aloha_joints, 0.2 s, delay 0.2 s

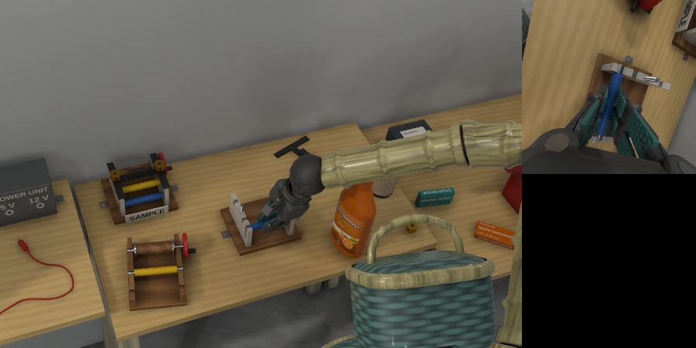R joints 120 15 59 111 -80 -44 -25, 658 156 78, 19 28 -94, 88 38 29, 15. Torso joints 549. Camera -385 256 1356, 68 -4 -73, 3 -100 8
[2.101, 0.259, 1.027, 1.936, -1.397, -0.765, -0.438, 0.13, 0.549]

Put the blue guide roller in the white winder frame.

[2.071, 0.249, 1.004, 1.937, -1.449, -0.740, -0.406, 0.22, 0.549]
